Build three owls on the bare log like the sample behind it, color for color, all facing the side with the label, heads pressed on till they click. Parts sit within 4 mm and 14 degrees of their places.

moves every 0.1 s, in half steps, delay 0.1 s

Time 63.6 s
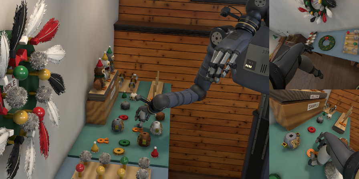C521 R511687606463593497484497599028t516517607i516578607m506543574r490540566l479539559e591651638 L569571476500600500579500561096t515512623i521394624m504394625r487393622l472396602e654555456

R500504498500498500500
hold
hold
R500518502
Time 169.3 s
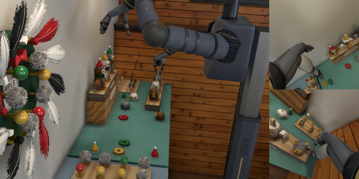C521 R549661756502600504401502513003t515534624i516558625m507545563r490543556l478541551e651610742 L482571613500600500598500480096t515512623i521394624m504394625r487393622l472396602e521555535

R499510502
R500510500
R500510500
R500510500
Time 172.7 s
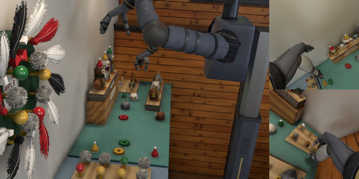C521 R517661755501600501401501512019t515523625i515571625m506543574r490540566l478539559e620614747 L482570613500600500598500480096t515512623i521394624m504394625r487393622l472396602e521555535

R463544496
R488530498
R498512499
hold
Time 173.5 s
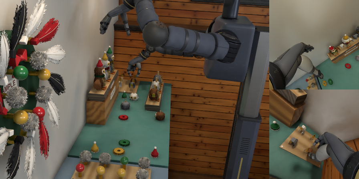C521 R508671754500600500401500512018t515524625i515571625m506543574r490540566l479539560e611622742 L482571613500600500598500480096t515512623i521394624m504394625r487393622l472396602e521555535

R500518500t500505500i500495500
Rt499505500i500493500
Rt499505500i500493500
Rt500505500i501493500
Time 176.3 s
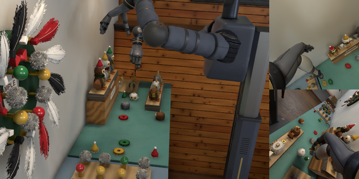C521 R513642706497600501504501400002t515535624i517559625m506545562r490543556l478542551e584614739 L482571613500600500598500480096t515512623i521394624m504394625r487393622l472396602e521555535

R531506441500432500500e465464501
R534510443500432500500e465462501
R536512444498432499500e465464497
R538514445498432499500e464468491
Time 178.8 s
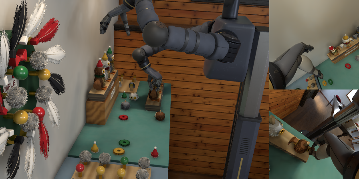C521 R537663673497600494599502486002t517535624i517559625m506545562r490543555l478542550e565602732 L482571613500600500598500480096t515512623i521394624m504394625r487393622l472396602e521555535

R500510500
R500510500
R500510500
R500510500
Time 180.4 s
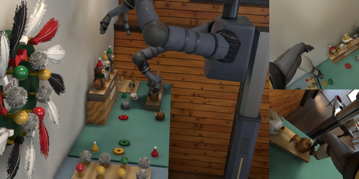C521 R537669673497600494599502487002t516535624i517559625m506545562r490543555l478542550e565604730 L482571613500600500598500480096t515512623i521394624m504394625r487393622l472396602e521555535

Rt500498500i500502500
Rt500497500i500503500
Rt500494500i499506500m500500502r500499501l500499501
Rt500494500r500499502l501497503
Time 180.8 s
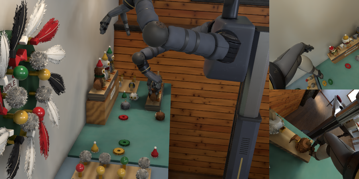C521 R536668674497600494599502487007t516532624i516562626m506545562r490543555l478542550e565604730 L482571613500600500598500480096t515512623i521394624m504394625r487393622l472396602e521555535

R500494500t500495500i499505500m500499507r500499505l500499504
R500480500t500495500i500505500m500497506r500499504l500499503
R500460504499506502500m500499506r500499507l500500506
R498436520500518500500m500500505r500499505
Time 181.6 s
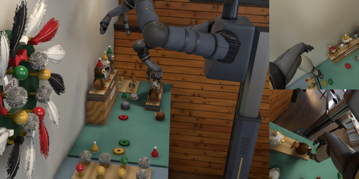C521 R535651682496600496591502458019t515523624i516571626m506543573r490540565l478539559e574595742 L482571613500600500598500480096t515512623i521394624m504394625r487393622l472396602e521555535

R477478558501566498500
R476484555500564500500
R474488554500564500500e548482529
R471492555501566498500e544482524
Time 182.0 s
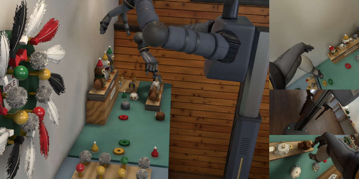C521 R529646695495600499559502419019t515523624i516571626m506543574r490540566l478539559e584592749 L482571613500600500598500480096t515512623i521394624m504394625r487393622l472396602e521555535

R469496551501566498500e539488520
R467500550500564500500e539492517
R465502549500564500500e535492515
R464504548498566499500e530492512
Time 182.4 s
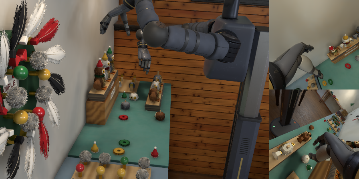C521 R523646705496600501520502402019t515523624i516571626m506543574r490540566l478539559e591590752 L482571613500600500598500480096t515512623i521394624m504394625r487393622l472396602e521555535

R461506545498566499500
R460508542500564500500
R460510542500564500500
R456512542500566500500
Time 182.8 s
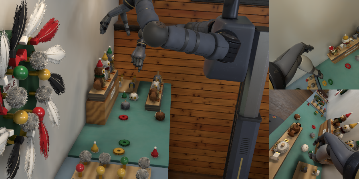C521 R515647716498600502470501405019t515523624i516571626m506543574r490540566l478539559e596589754 L482570613500600500598500480096t515512623i521394624m504394625r487393622l472396602e521555535

R454516541500566500500
R453520538500564500500
R453522535500564500500
R449524533499566502500e486498497
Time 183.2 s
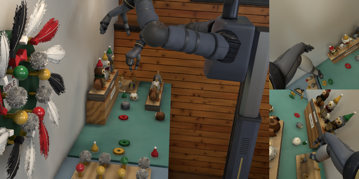C521 R505650725500600502428501430019t515523624i516571626m506543574r490540566l478539559e598589754 L482570613500600500598500480096t515512623i521394624m504394625r487393622l472396602e521555535

R446528531499566502500
R445532529500566500500
R444542526500564500500
R442552522499560502500
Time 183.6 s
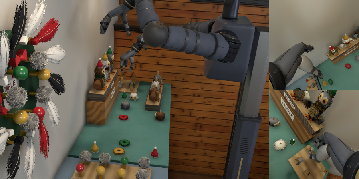C521 R494656732501600500404501473019t515523624i516571626m506543574r490540566l478539559e593590753 L482570613500600500598500480096t515512623i521394624m504394625r487393622l472396602e521555535

R449560517500552500500
R467554509502532501500
R486540504502516501500
R497520501
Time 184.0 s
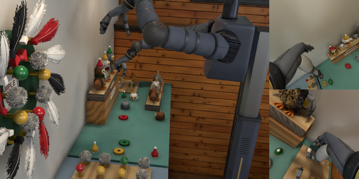C521 R483668736500600499400500510019t515523624i516571626m506543574r490540566l478539559e584597747 L482571613500600500598500480096t515512623i521394624m504394625r487393622l472396602e521555535

hold
hold
hold
R499518502t499505500i499494499
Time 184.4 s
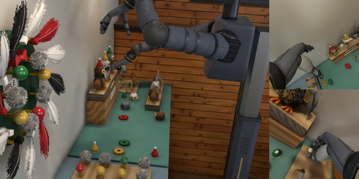C521 R483670736500600500401500512019t515523624i516571626m506543574r490540566l478539559e583598746 L482570613500600500598500480096t515512623i521394624m504394625r487393622l472396602e521555535

R498532503
R499530502t500504500i500494500
R500518500t500504500i500496500
Rt500504500i500496500
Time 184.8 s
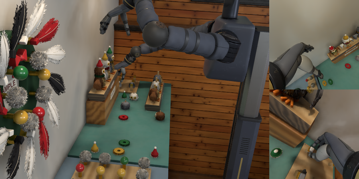C521 R483676737500600500401500512011t515528624i515565625m507543574r490540566l478539559e582601745 L482571613500600500598500480096t515512623i521394624m504394625r487393622l472396602e521555535

Rt500504500i500495500
Rt500504500i500495500
R500500500t500502500i500499500
Rt501505498i501495498
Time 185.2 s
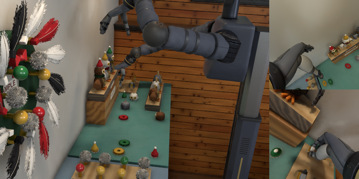C521 R483676737500600500401500512006t515531625i515561626m507543574r490540566l478539559e582601745 L482571613500600500598500480096t515512623i521394624m504394625r487393622l472396602e521555535

Rt501510497i502490497m500500497r500501498l501500498
R500498500t501514495i502486495r500500497
R500488500t501513496m500500497l501501497
R501474498t501513496m500500497r500500497
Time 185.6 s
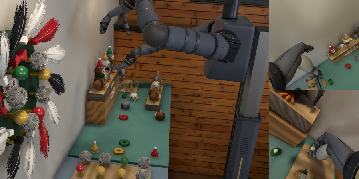C521 R483676737500600500401500512004t515532624i516560625m507543572r490540564l479539558e582601745 L482571613500600500598500480096t515512623i521394624m504394625r487393622l472396602e521555535

R504458497500496500500m500500497r500500497l500500498e507474513
R509446496501488498500t502513496m500500497r500500497l500500498
R520436488501468498500
R533434482500448500500m500500497r500501497l500501498
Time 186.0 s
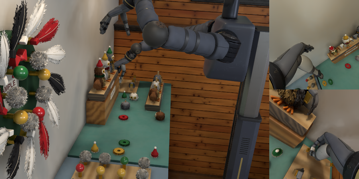C521 R484666736500600500400500505002t515534623i516559625m507544568r491540560l479540554e585594748 L482571613500600500598500480096t515512623i521394624m504394625r487393622l472396602e521555535

R541440480500438500500
R545454477500434500500m500500497l500501498
R546464475500432500500r499501498l500501498
R545470477500430500500
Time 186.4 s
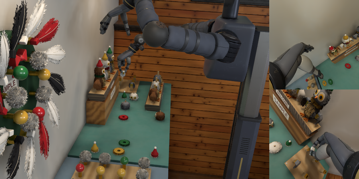C521 R493654731500600501408500460002t515534623i516559625m507544565r491541557l478541552e592590752 L482570613500600500598500480096t515512623i521394624m504394625r487393622l472396602e521555535

R544476474500430500500m500501498r499501499
R546482475500432500500
R546484475501432498500r500502499
R545486477501430498500e486496497
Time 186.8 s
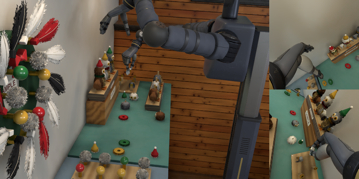C521 R502650727499600502435500424002t515534623i516559625m507545563r490542556l478542551e593590753 L482571613500600500598500480096t515512623i521394624m504394625r487393622l472396602e521555535

R543488476498430499500
R545490477498432499500
R546492475500432500500
R546494475500432500500
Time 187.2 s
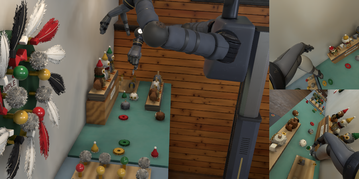C521 R511647722498600501481501402002t515534623i516559625m507545563r490543555l478542551e591590752 L482571613500600500598500480096t515512623i521394624m504394625r487393622l472396602e521555535

R545496477501432498500
R543498476501432498500e477496492
R543502476500432500500
R545504477500432500500
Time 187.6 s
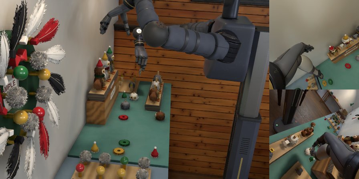C521 R521646716497600500532501405002t515534623i516559625m507545563r490543555l478542551e587590751 L482570613500600500598500480096t515512623i521394624m504394625r487393622l472396602e521555535

R545506477500432500500
R545508477500434500500
R545514477500434500500
R543520476500434500500e486504492
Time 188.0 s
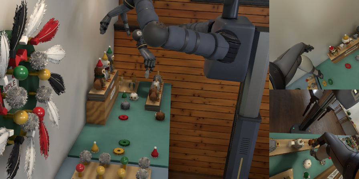C521 R531647711496600498575502433002t515534623i516559625m507545563r490543555l478542551e585591749 L482571613500600500598500480096t515512623i521394624m504394625r487393622l472396602e521555535

R542528478501436498500e486504492
R539534480500442500500
R527540485500458500500
R516540493500476500500
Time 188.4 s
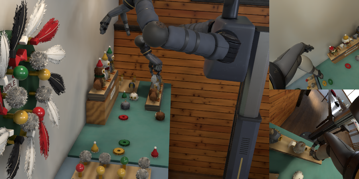C521 R541654706497600497598502479002t515534623i516559625m507545563r490543555l478542551e582594747 L482571613500600500598500480096t515512623i521394624m504394625r487393622l472396602e521555535

R506526497
R501508498500498500500
hold
hold
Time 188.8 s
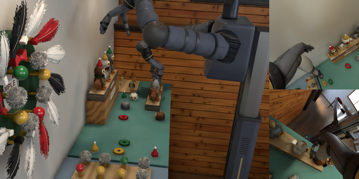C521 R542659705498600496599502487002t515534623i516559625m507545563r490543555l478542551e582595747 L482571613500600500598500480096t515512623i521394624m504394625r487393622l472396602e521555535

R500502500
R502506501
R502510501
R500512500
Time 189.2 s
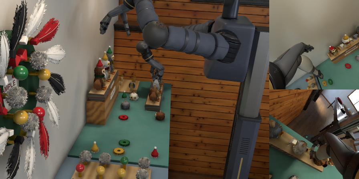C521 R542660705498600496599502486002t515534623i516559625m507545563r490543555l478542551e582595747 L482571613500600500598500480096t515512623i521394624m504394625r487393622l472396602e521555535

R500512500
R500510500
R500510500499498502500
R500512500
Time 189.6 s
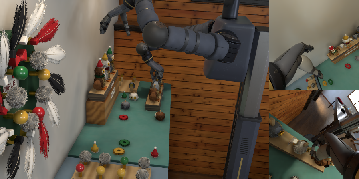C521 R542663705497600496599502487002t515534623i516559625m507545563r490543555l478542551e582596746 L482571613500600500598500480096t515512623i521394624m504394625r487393622l472396602e521555535

R502512501
R500510500
R500510500
R500510500
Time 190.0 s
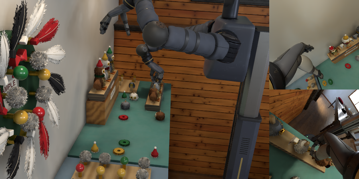C521 R542665705497600496599502487002t515534623i516559625m507545563r490543555l478542551e582597746 L482571613500600500598500480096t515512623i521394624m504394625r487393622l472396602e521555535

R500510500
R500510500
R500510500
R500508500
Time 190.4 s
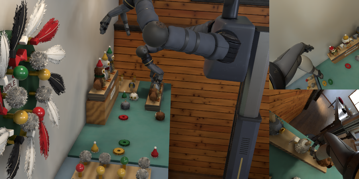C521 R542667706497600496599502487002t515534623i516559625m507545563r490543555l478542551e582598745 L482571613500600500598500480096t515512623i521394624m504394625r487393622l472396602e521555535

R501508498
R501506498
hold
hold
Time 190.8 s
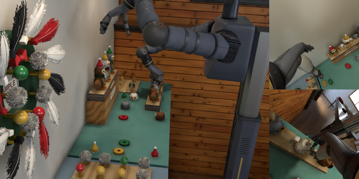C521 R542668705497600496599502487002t515534623i516559625m507545563r490543555l478542551e582599745 L482571613500600500598500480096t515512623i521394624m504394625r487393622l472396602e521555535

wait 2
Rt501506498i501493498
R500498500t500501500i500499500
Rt500499500i500501500
R500498500t500498500i500502500
Rt500497500i500503500
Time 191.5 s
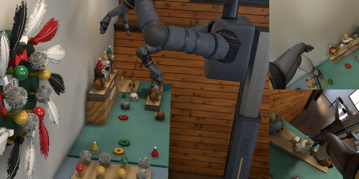C521 R542668705497600496599502487005t515532624i516561625m507545562r490543555l478542551e582599745 L482571613500600500598500480096t515512623i521394624m504394625r487393622l472396602e521555535

Rt500497500i500503500
hold
R500494500t500494500i499506500m500499505r500498504l501498502
R500480500500502500500t500494500i499507500m500498507r500499503l500499503
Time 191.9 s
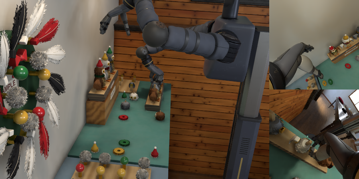C521 R542668705497600496599502487009t515529624i516564625m507545562r490543555l478542551e582599745 L482571613500600500598500480096t515512623i521394624m504394625r487393622l472396602e521555535

R496470503500510500500m499499509r500498506l501498506
R489468508500526500500r500499504
R483472514500542500500m500500502l500500502
R478480520500556500500t500499501m500500502r500500502l500500502e514484512
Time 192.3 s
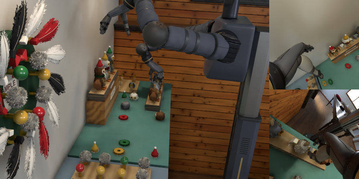C521 R541663706497600496598502478018t515524624i515571625m506543572r490541562l479539557e583597747 L482571613500600500598500480096t515512623i521394624m504394625r487393622l472396602e521555535

R472486521500566500500r500500502
R472488521501570498500m500501502r500500502
R473492519501570498500r500500502l500500501
R472494521500568500500l500500501
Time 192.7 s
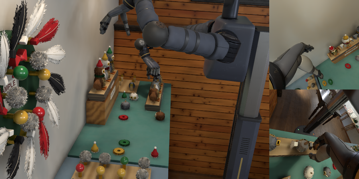C521 R535659710496600499577502436019t514523625i515571625m506543573r490541564l479539558e587594749 L482571613500600500598500480096t515512623i521394624m504394625r487393622l472396602e521555535

R472496521500568500500r500500502
R474498522500568500500
R472498521500570500500
R473498519500570500500e532486513
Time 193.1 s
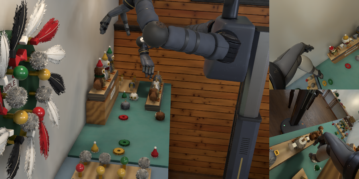C521 R529658715497600501534502406019t514523625i515571625m506543574r490541566l478539559e593594752 L482571613500600500598500480096t515512623i521394624m504394625r487393622l472396602e521555535

R473502519500568500500
R472502521499568502500
R472504521497568501500
R472504521498568499500
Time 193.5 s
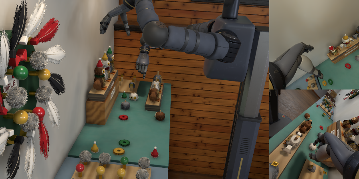C521 R523658720498600502482502402019t514523625i515571625m506543574r490541566l478539559e600592754 L482571613500600500598500480096t515512623i521394624m504394625r487393622l472396602e521555535

R472504521500570500500
R472506521500570500500
R473508519499570502500
R473510519499568502500e509486505
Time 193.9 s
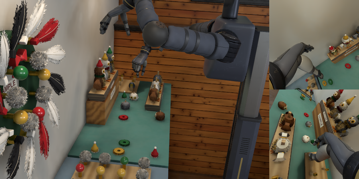C521 R517660725500600502435501424019t514523625i515571625m506543574r490541566l478539559e605590756 L482571613500600500598500480096t515512623i521394624m504394625r487393622l472396602e521555535

R472512521500568500500
R472514521498570499500
R473518519497570501500
R473524519499568502500
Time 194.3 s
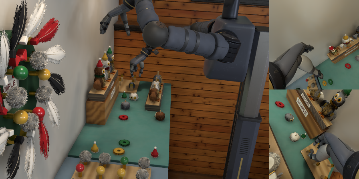C521 R511662729501600501406501466019t514523625i515571625m506543574r490541566l478539559e606589756 L482570613500600500598500480096t515512623i521394624m504394625r487393622l472396602e521555535

R476528519499560502500
R481532513500544500500
R491528509500526500500
R496516503
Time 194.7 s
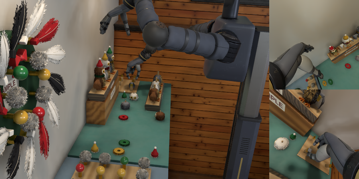C521 R506668733500600500400500508019t514523625i515571625m506543574r490541566l478539559e602594754 L482570613500600500598500480096t515512623i521394624m504394625r487393622l472396602e521555535

R499504502502504501500
hold
hold
R500518500t500506500i500496500
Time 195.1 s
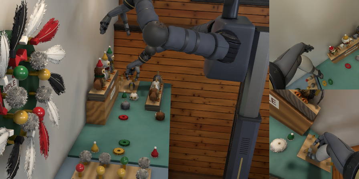C521 R505670733500600500401500513019t514523625i515571625m506543574r490541566l478539559e602595754 L482570613500600500598500480096t515512623i521394624m504394625r487393622l472396602e521555535

R499532502
R501530503t500506500i500496500
R501518503t500505500i500496500
R500508500t500505500i500496500
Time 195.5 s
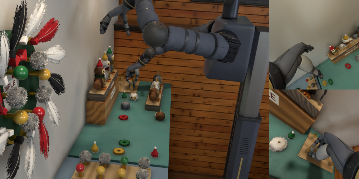C521 R505675734500600500401500513012t515529625i515568625m506543574r490541566l478539559e601597753 L482571613500600500598500480096t515512623i521394624m504394625r487393622l472396602e521555535

Rt500505500i500495500
Rt501500500i500495500
Ri501495500
Rt501505498i501498499
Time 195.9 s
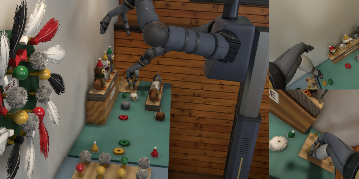C521 R505676734500600500401500513006t515531625i515562626m506543574r490541566l478539559e601598753 L482570613500600500598500480096t515512623i521394624m504394625r487393622l472396602e521555535

Rt501512497i501494498m500500498r500500498l501500499
R500498500t501517495i501489496m500500497r500500497l501500497
R500488500t501516495i501487496m500500497r500500497
R500474500m500500497r500500497l501500497
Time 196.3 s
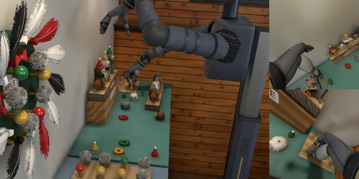C521 R505676734500600500401500513004t515534624i515562625m506544572r490541565l479539558e601598753 L482570613500600500598500480096t515512623i521394624m504394625r487393622l472396602e521555535

R502458501500496500500i502487496m500500497r500500497
R506446501500488500500m500500497r500500497l500500498
R515440502500468500500t502514496i502486495m500500497r500500497l500500498
R524440502501450498500
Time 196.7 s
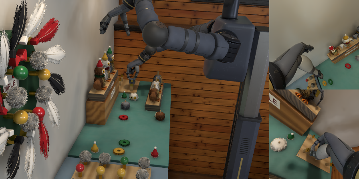C521 R506668734500600500400500509003t514534624i515562625m507544569r490540561l479539555e603594754 L482571613500600500598500480096t515512623i521394624m504394625r487393622l472396602e521555535

R530450503501440498500m500500497r500501497l500501498
R530462503500436500500
R530472503500434500500m500500497l500501498
R530478503500432500500m500501498r499501498
